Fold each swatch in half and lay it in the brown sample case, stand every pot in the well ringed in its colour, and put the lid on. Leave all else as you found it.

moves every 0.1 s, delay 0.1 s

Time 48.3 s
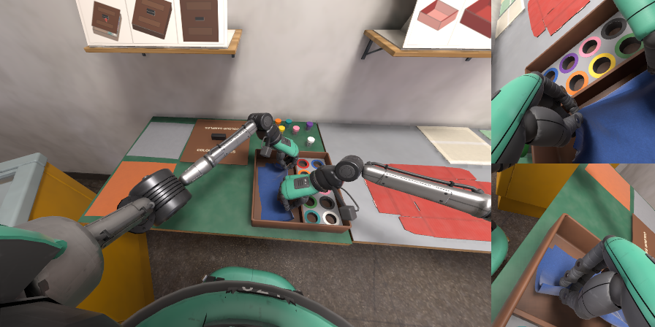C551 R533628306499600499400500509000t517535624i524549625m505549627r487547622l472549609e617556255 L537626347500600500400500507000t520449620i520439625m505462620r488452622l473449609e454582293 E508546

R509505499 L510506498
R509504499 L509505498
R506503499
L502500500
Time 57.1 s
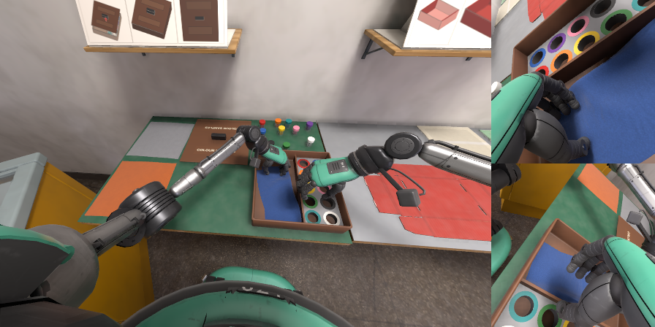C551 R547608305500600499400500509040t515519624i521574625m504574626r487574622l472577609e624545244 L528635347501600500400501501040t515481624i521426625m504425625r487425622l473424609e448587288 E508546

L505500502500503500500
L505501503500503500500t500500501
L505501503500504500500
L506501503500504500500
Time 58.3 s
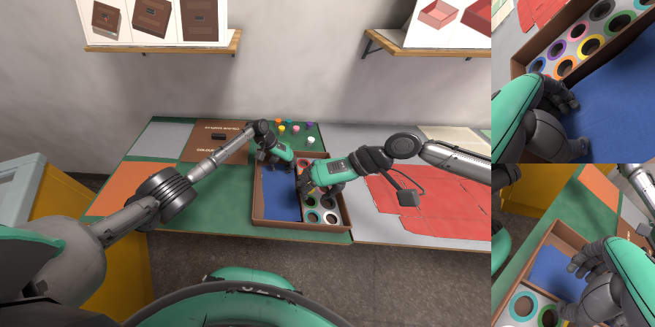C551 R547608305500600499400500509040t515519624i521574625m504574626r487574622l472577609e624545244 L534635350501600499401501514039t515480624i521426625m504425625r487425622l473424609e457581293 E508546

L500497503500499498500t500503500i499497500m500497500r500498500l500497500
L499495504500498497500t500503500
L498492505500497497500t500503500i500498500m500498500r500497500l500498500
L498492505499497497500
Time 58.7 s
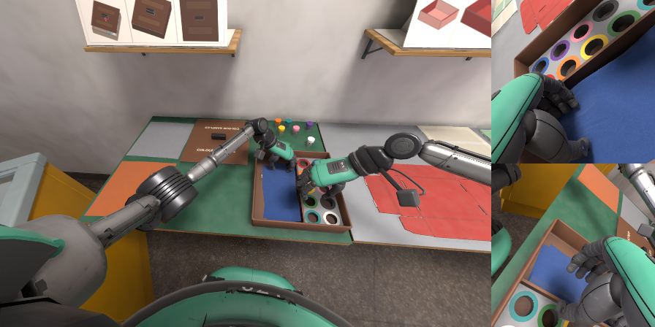C551 R547608305500600499400500509040t515519624i521574625m504574626r487574622l472577609e624545243 L535634351503600499401503514044t515482624i521423625m504423625r487424622l473421610e457580293 E508546

L498493504499497497500t501503500i500498500m500498500r500497500l500498500
L499494504500497498500i500498500
L499495503500498498500
L499497502500499499500
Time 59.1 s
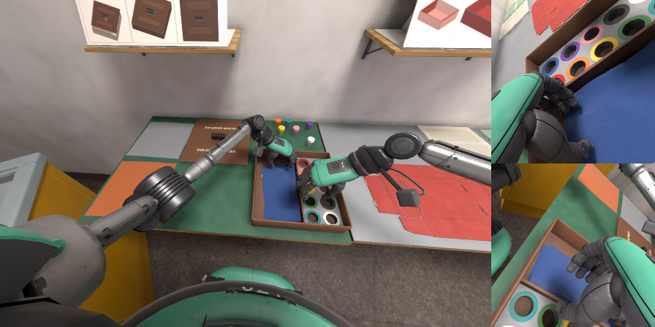C551 R547608305500600499400500509040t515519624i521574625m504574626r487574622l472577609e624545243 L534630353508600499401508509049t515485624i521421625m504421625r487420622l473419610e455581293 E508546

hold
hold
R500499501501502500500t500498500i500502500m500502500r500502500l500501500 L499493499
R500498501501505500500m500503500r500503500l500502500 L498487499
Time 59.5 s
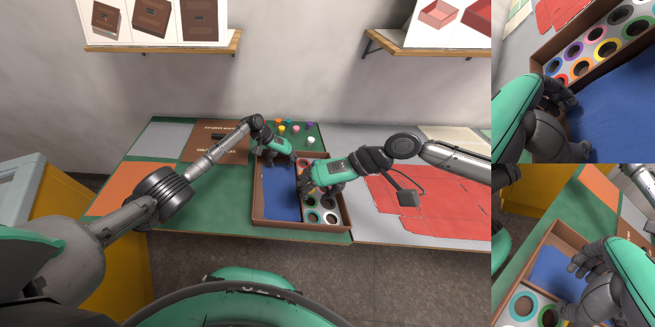C551 R547608305500600499400500509040t515519624i521574625m504574626r487575622l472577609e624545243 L534630354508600499401508508050t515486624i521421625m504421625r487420622l473418610e455581293 E508546

R500497502501507499500t500497500i500503500m500504500r500504500l500503500 L497482500
R500497502500508499500m500502500r500502500 L496480500500500501500t500501500i500499500m500499500r500499500l500499500
R500497503500509499500t500497500i499504500m500503500r500503500l500503500 L494479500
R500498503500510500500i499502500 L493479499501500501500e489497504
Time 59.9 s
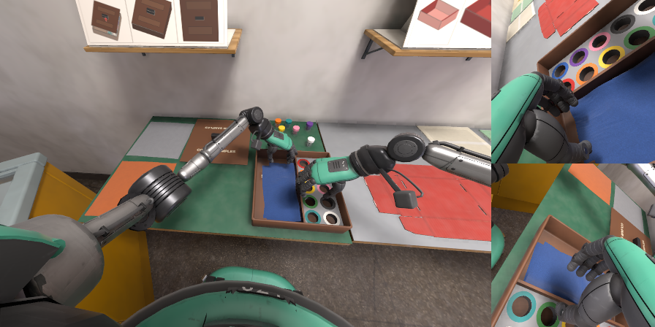C551 R548607306501600500402501519046t515516624i521577625m504578626r487578622l472580609e624545242 L533623354507600499401507508051t515486624i521420625m504420625r487420622l473418610e453581294 E508546

R500498504501511500500t500496500i500504500m500503500r500504500l501503500 L492480499501500501500e488497504
R500498505501511500500t501498500i500502500r500502500 L491481499t500501500l500499500
R499498506501512499500t501496500i500504500m500503500r500503500l500503500 L489485499499500501500
R500498506501512499500t500498500i500502500 L488488499
